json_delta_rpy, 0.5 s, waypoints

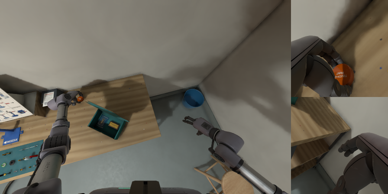R 278 -300 153, 8 8 -99, 76 64 11, 96, tips 15 -13 123, 26 105 124, 5 106 125, -11 40 67, -27 38 59. L 523 565 15, 0 0 -100, -100 -1 0, 44, tips 15 -15 124, 23 -74 125, 5 -74 125, -11 -40 64, -27 -38 58. Base. Head 0 69. Camera 216 0 851, 36 0 -93, 0 -100 0

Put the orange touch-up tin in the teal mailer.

{"right": {"position": {"x": 0.1, "y": -0.1, "z": 0.0}, "thumb": {"thumb_x": 0.1, "thumb_y": -0.1, "thumb_z": 0.2}, "index": {"index_x": -0.2, "index_y": 0.2, "index_z": -0.1}, "middle": {"middle_x": 0.0, "middle_y": 0.2, "middle_z": 0.0}, "ring": {"ring_x": 0.1, "ring_y": 0.0, "ring_z": -0.1}, "little": {"little_x": 0.0, "little_y": 0.0, "little_z": -0.1}}, "left": {"position": {"x": 0.1, "y": -0.3, "z": 30.6}, "grip": 0.29, "thumb": {"thumb_x": 1.0, "thumb_y": -14.9, "thumb_z": -1.9}, "index": {"index_x": -0.5, "index_y": 7.2, "index_z": -0.9}, "middle": {"middle_x": 0.0, "middle_y": 7.2, "middle_z": -1.8}, "ring": {"ring_x": 0.0, "ring_y": 0.0, "ring_z": -4.3}, "little": {"little_x": 0.0, "little_y": 0.0, "little_z": -2.8}}, "head": {"pan": -0.1, "tilt": 0.0}}
